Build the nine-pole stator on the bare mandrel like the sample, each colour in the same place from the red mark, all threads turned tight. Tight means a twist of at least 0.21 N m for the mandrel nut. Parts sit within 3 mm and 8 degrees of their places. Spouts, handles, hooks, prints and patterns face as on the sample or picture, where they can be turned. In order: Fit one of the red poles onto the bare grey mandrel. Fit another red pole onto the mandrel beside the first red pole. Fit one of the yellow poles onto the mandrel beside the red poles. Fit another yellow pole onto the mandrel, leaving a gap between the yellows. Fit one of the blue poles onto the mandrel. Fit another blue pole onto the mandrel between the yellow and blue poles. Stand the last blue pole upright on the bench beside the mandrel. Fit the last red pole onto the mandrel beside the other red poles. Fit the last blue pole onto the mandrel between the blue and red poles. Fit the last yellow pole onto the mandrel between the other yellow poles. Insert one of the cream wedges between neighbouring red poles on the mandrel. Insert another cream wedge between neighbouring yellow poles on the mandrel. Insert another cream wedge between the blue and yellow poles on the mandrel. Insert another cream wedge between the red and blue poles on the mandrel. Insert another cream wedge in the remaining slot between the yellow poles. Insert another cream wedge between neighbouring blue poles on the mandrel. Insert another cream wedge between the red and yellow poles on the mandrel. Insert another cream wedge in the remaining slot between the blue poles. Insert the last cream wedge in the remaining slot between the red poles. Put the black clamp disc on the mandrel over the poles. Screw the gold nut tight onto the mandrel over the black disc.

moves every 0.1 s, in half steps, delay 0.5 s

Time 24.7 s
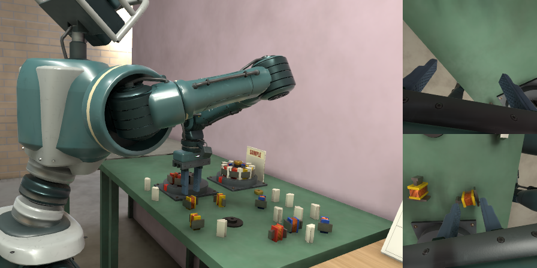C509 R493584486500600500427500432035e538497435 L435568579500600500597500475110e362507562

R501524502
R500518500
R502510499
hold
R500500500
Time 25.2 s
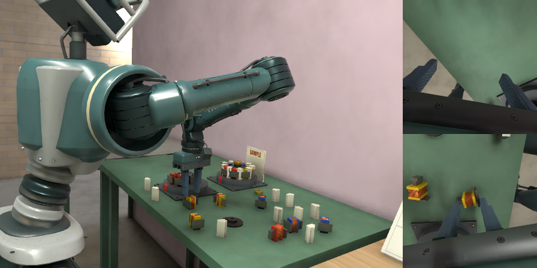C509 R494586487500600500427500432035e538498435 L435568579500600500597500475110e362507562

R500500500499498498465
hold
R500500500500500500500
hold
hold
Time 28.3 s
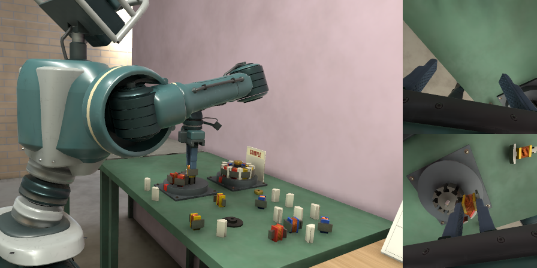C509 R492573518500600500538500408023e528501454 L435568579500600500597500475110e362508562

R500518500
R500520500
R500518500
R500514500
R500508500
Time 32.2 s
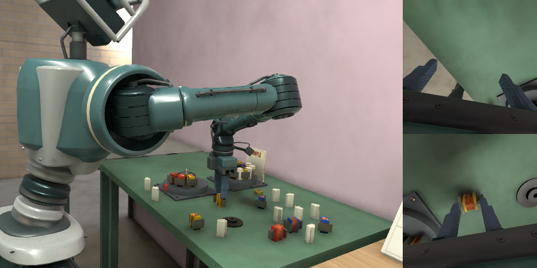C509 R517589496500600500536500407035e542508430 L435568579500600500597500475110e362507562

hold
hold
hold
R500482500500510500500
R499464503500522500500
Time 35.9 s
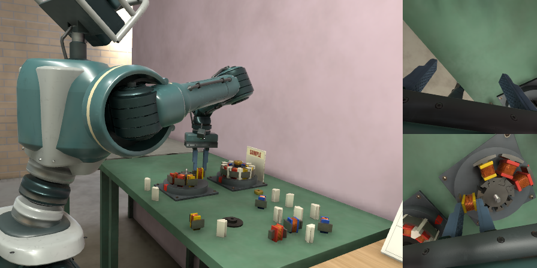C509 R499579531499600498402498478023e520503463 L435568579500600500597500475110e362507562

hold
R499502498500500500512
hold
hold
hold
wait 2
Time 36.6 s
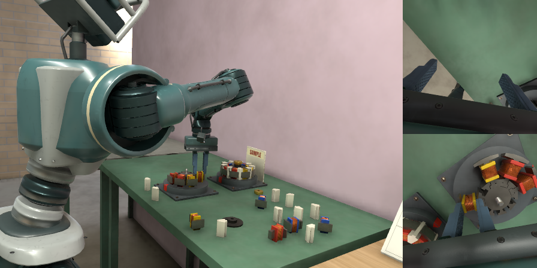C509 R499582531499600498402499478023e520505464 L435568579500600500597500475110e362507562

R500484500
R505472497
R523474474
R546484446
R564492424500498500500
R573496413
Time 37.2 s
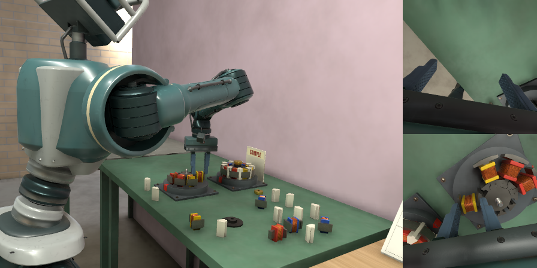C509 R499582531499600498402499478035e520505464 L435568579500600500597500475110e362507562

R575498409e552482410
R577498408500498500500e546484405
R579500406e541492401
R579500406498498501500e534498401
R577500408498498501500
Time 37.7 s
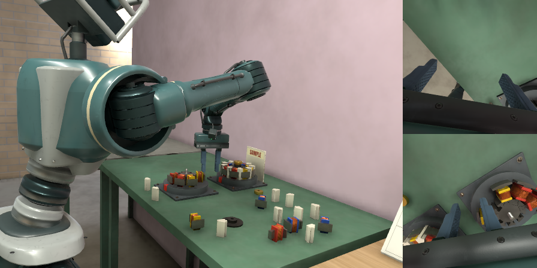C509 R510577518499600499403499477035e528499453 L435568579500600500597500475110e362507562

R579500406499498498500
R576504406499498498500
R576506406
R577508408500498500500e499512411
R575512411e496524417
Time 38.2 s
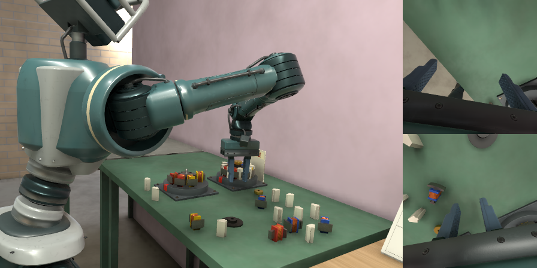C509 R531576493499600499403499475035e541497426 L435568579500600500597500475110e361507562

R566518420500498500500e496536427
R555524432
R536526458
R517528479
R505518494499500498500
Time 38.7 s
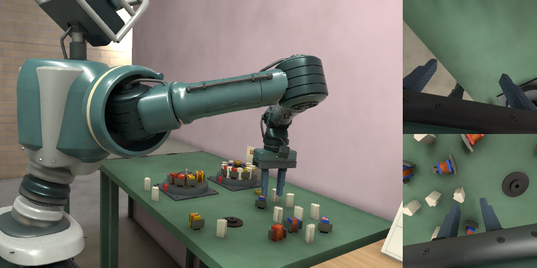C509 R552578468500600500404500474035e543500399 L435568579500600500597500475110e361507562

hold
hold
R499504506
R500510510
R500514507
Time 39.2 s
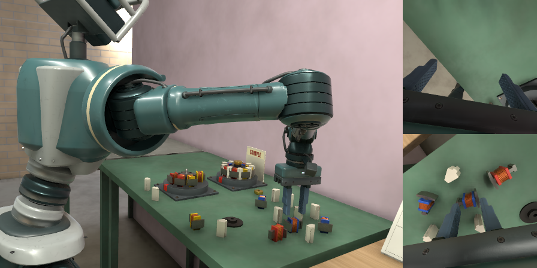C509 R563584455499600500404500473035e542507386 L435568579500600500597500475110e362507562

R501514504500498500500
R500514500
R500514500
R500510500
hold
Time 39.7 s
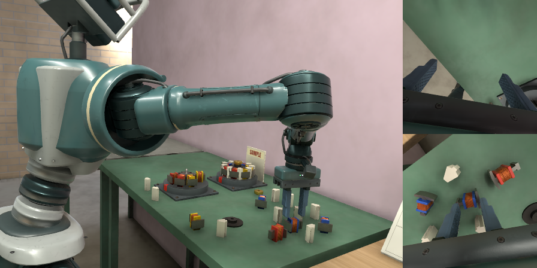C509 R563586456500600500404500473035e543507388 L435568579500600500597500475110e362507562

hold
R500498500500500500465
hold
R500500500
hold
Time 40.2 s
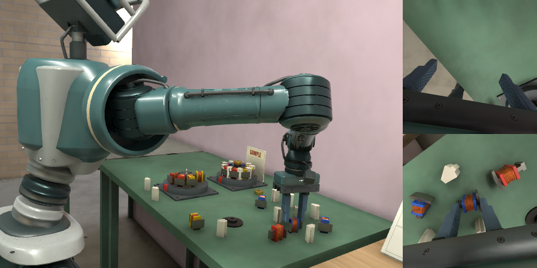C509 R563589456500600500404500472035e543508389 L435568579500600500597500475110e362507562

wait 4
R501502497
hold
hold
R500502500
hold
R500500500500502500500
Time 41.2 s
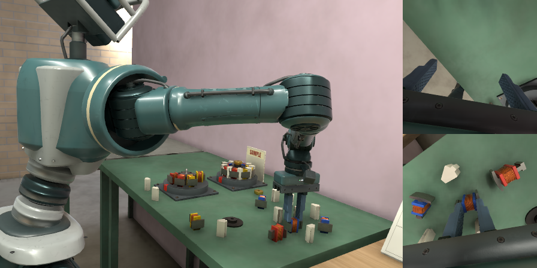C509 R563589456500600500404500472023e543508389 L435568579500600500597500475110e362507562

R500484500500504500500
R497464502500510500500
R489438512500522500500
R479420526500532500500
R460416547502540499500e498460526
R441426565502546499500e500458546
R428442579501550502500e500458563
R424458587501550502500
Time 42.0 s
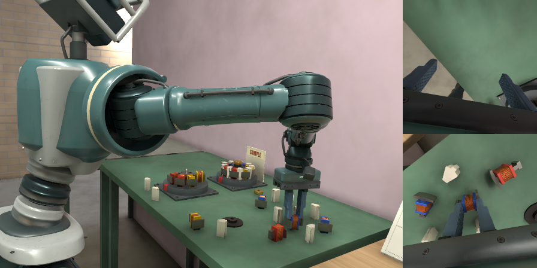C509 R563585456500600500403500476023e543507388 L435568579500600500597500475110e362507562

R422472591500548500500
R419480590501550502500
R417486591503550501500e483472595
R419492593503550501500e475474600
R419496593502550499500e469482602
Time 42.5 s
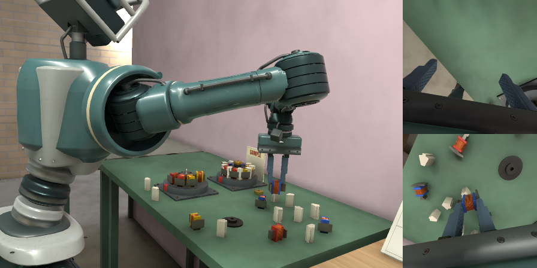C509 R550566470500600500401500515023e543497397 L435568579500600500597500475110e362507562

R417498591500550500500e461488602
R417500591501548502500e454490598
R417500591503548501500
R417498591503550501500
R419500590503548501500
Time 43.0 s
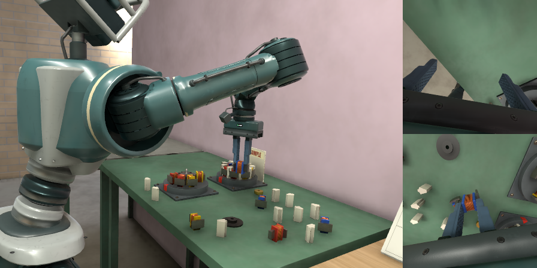C509 R528561495500600500418500557023e539489423 L435567579500600500597500475110e362507562

R419506590502548499500
R424516584502548499500
R442536564503542501500
R465552541503534501500
R485550520502520499500
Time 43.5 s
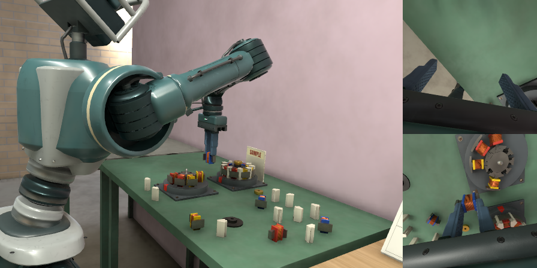C509 R505561520500600499453500588023e525487450 L435568579500600500597500475110e362507562

R497536507500508500500
R501518502
hold
hold
hold
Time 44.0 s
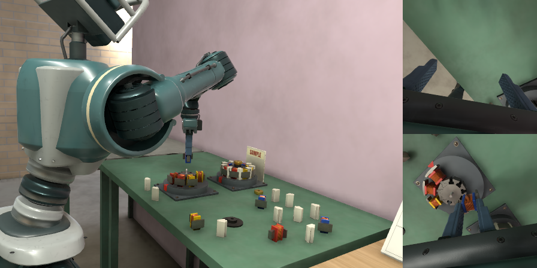C509 R487568540500600500492500600023e508495470 L435568579500600500597500475110e362507562

R502498499
hold
R502498499
hold
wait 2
R500504500498500501500
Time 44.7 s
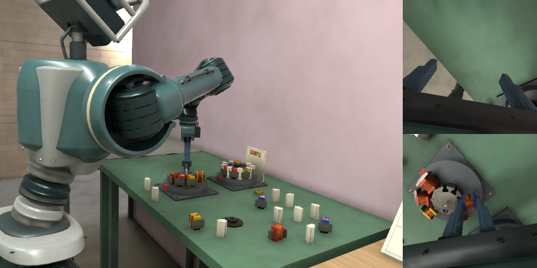C509 R487573540500600500496500600023e507498471 L435568579500600500597500475110e362507562

R500508500498500504500
R500512500
R500512500
R500512500
R499514498
R500518500
R500522500
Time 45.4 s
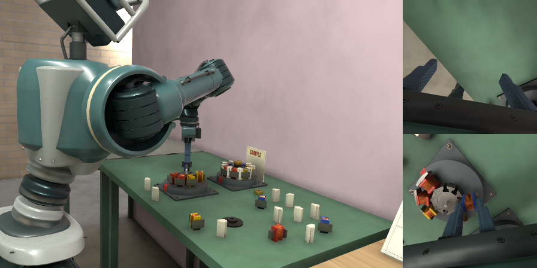C509 R487574540498600499496501600023e507499471 L435568579500600500597500475110e362507562

R500520500
R500514500
hold
hold
R500500500
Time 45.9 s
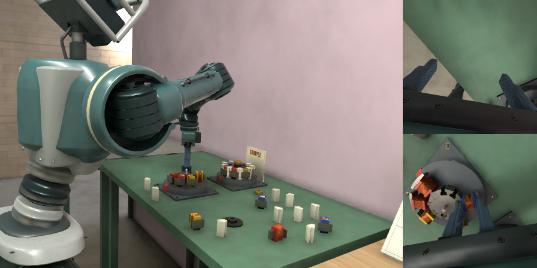C509 R487579540498600499496501600023e508501472 L435568579500600500597500475110e362507562

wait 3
R498500501
R498502501
hold
hold
R500502500500500500512
hold
hold
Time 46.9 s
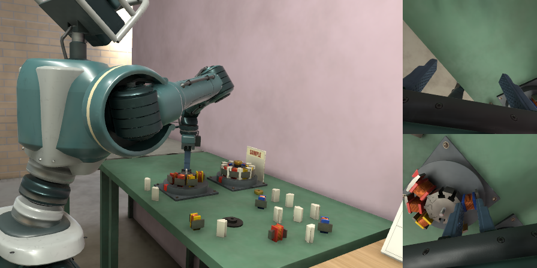C509 R487581540498600499496501600023e507503472 L435568579500600500597500475110e362507562

hold
hold
hold
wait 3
R500500500
hold
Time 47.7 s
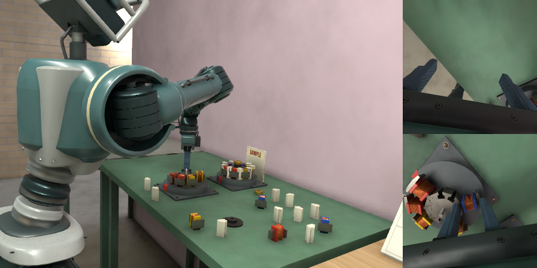C509 R487581540498600499496501600035e507503473 L435568579500600500597500475110e362507562

hold
R500484500
R505468497
R524462478500502500500
R548464460500506500500
R573472440500508500500e558458440
R588482427500508500500e565462428
R593490421498508501500
R597496418498508501500
R597498418500508500500
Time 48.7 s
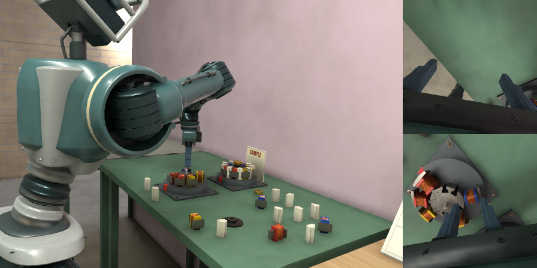C509 R489576539498600499496501600035e510499470 L435568579500600500597500475110e362507562

R595500419499508498500
R596500421499508498500
R595502419499508498500
R595504419499508498500e537516416
R595504419500508500500e532522417
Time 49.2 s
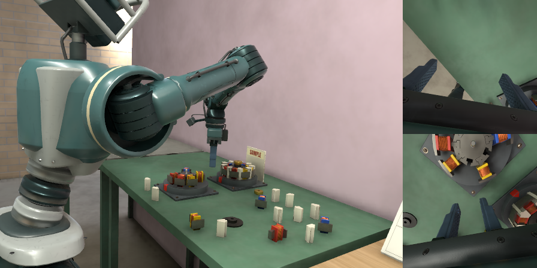C509 R512571519498600499504501600035e527491450 L435568579500600500597500475110e361508562

R597506418500508500500e524522422
R595508419499508498500e521532425
R595510419499508498500e517536430
R593512421499508498500
R593516421499508498500
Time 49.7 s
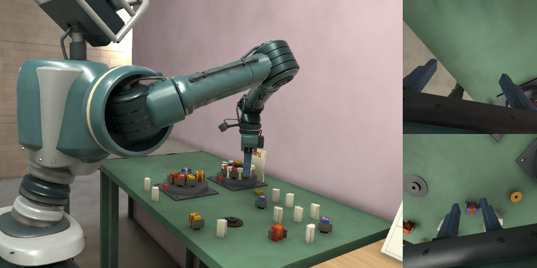C509 R538572497499600500511500599035e539491427 L435568579500600500597500475110e361507562

R592522422499508498500
R583530430499508498500e505538465
R568534443500506500500
R541536464500504500500
R519532485499502498500
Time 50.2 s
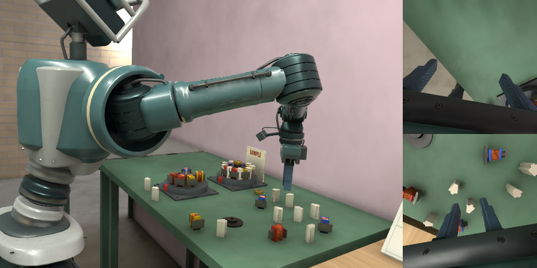C509 R565574475499600500519500598035e544499406 L435568579500600500597500475110e361508562

R507520495
hold
hold
hold
hold
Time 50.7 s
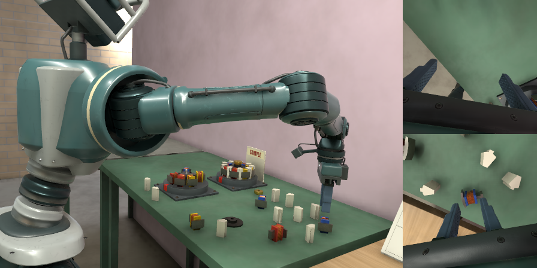C509 R584582459499600500525500597035e545507398 L435567579500600500597500475110e361507562

R499506506
R497512509
R497514507
R498514501
R500516500
R500514500
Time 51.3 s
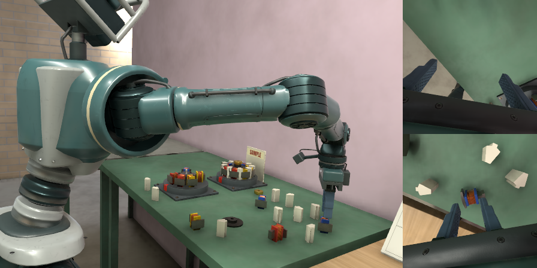C509 R585585458500600500525500597035e545508399 L435568579500600500597500475110e362507562

R500508500
hold
hold
R500500500500500500465
hold
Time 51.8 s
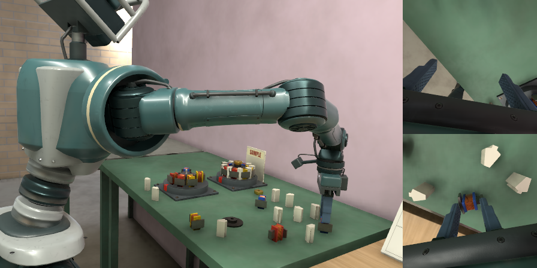C509 R585589459500600500525500597035e545510400 L435568579500600500597500475110e362507562

hold
hold
hold
hold
R498482501500494500500
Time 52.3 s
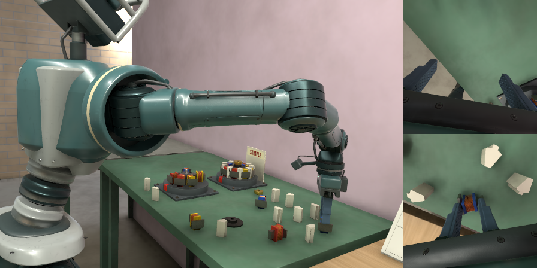C509 R585589459500600500525500597025e545510400 L435568579500600500597500475110e362507562

R496462505500484500500
R483440517500466500500
R464428532500448500500
R443434552500436500500
R425446567498430501500e497470527
R416462575498428501500e497472541
R413472578498428501500
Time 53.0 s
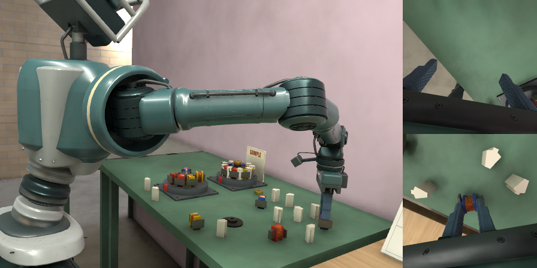C509 R584586460500600500520500598023e545509400 L435568579500600500597500475110e362507562

R413482578501428502500
R409488580501428502500
R409492580500428500500
R410496577500428500500
R410498577500428500500e482494576
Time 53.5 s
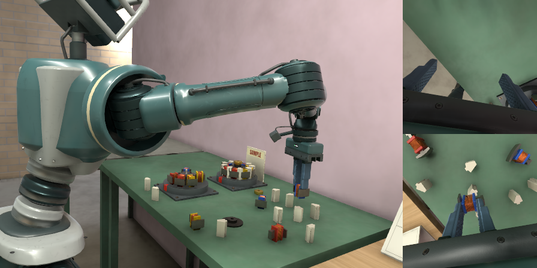C509 R568570474500600500461500592023e544501404 L435568579500600500597500475110e362507562

R411498579500428500500e477496582
R411498579500428500500e472502583
R411502579500428500500e468508583
R411502579500428500500e461508583
R411502579500428500500
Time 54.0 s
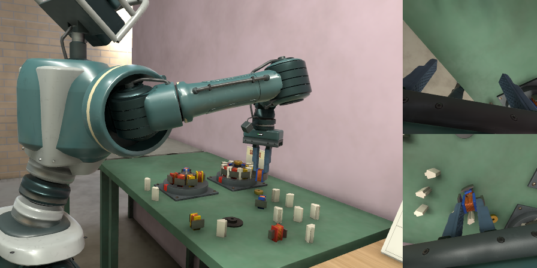C509 R543567495500600500411500546023e542499421 L435568579500600500597500475110e362507562

R410504577500428500500
R412508576500428500500
R421510569500436500500
R435514557500446500500
R461522535502466499500
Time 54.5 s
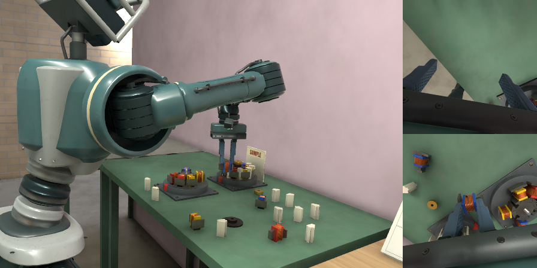C509 R519567517500600500402500478023e534500445 L435567579500600500597500475110e362507562

R486526512502484499500
R499516503
R500504500
hold
hold
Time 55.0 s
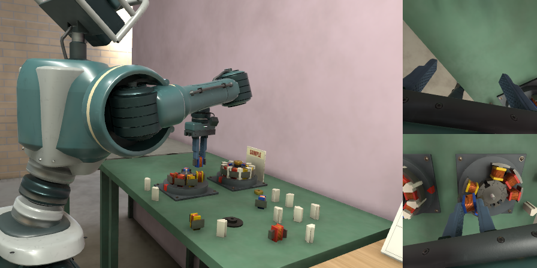C509 R497570536500600499434499425023e518506465 L435568579500600500597500475110e362507562

hold
hold
R503506501501500504500
R503514501500500507500
R503516501
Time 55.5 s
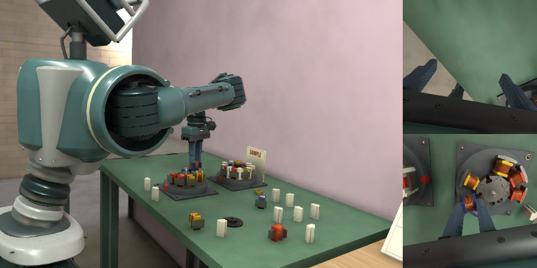C509 R495573538500600500439500421023e517508467 L435568579500600500597500475110e362507562

R500512500
R500512500
R500514500
R500518500
R499522498
R499520498
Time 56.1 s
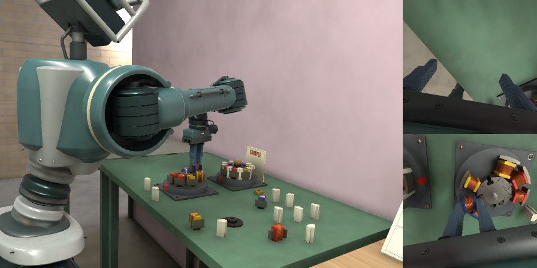C509 R495576538497600500439498421023e517510467 L435568579500600500597500475110e362507562

R500514500
hold
R500502500
hold
hold
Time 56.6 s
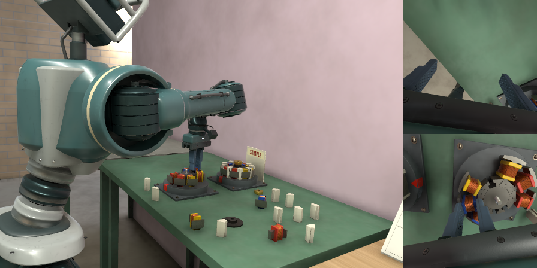C509 R495581538497600500439498421023e517512467 L435568579500600500597500475110e362507562

R500502500500498500512
hold
hold
hold
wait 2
R500486500
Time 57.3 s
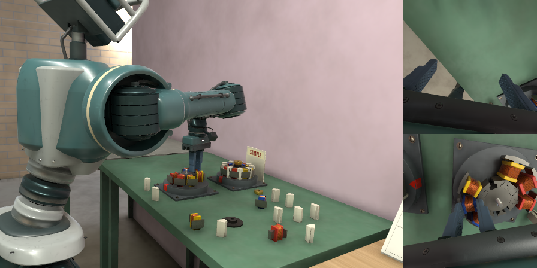C509 R495582538497600500439498420027e517513467 L435568579500600500597500475110e362507562

R503472498
R523468481500498500500
R549472461500492500500
R572482443500488500500
R587490432499488498500
R593496428499486498500
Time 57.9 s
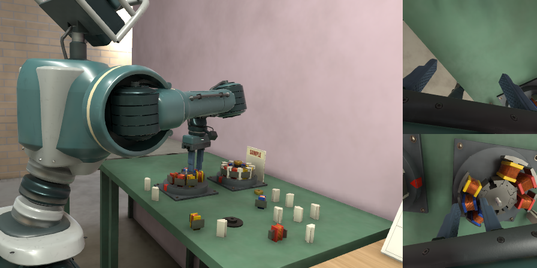C509 R495580538497600500440498420035e517513467 L435568579500600500597500475110e362507562

R593498428499486498500e550488424
R592500426499486498500
R592502426497486499500
R592510426497486499500
R590516430499486498500
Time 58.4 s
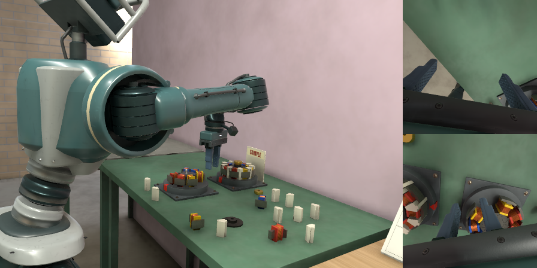C509 R512575524498600500447499415035e529508454 L435568579500600500597500475110e362507562

R577526439499488498500
R561534451499490498500
R537536472
R516532489500496500500
R503520498
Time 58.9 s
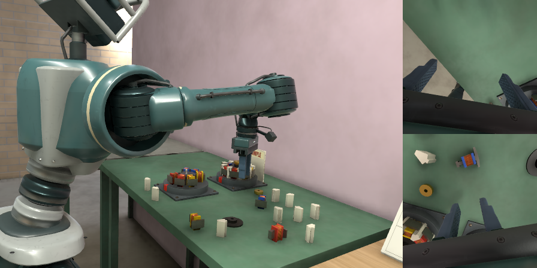C509 R538576504499600500459499409035e541508433 L435568579500600500597500475110e361507562

hold
hold
hold
hold
R499512503
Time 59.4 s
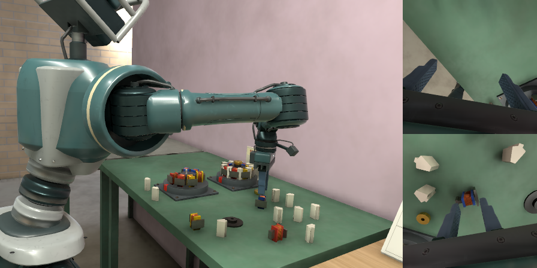C509 R549584496499600500466500406035e544512423 L435568579500600500597500475110e361507562

R501522504
R501524504
R501516502
R500508500
hold
R500500500502500499465
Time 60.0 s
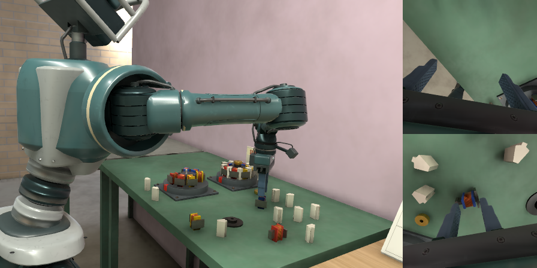C509 R549586496500600500466500406035e544513423 L435568579500600500597500475110e362507562

hold
hold
hold
hold
hold
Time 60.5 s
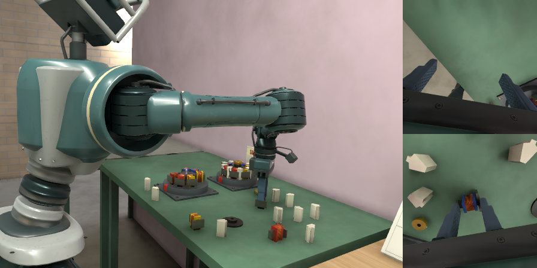C509 R549589497500600500465500406035e544515424 L435568579500600500597500475110e362507562

R500484500500504500500
R498464501500514500500
R489440508500532500500e497464502
R474422515500548500500
R450420530500560500500
R431432541500566500500
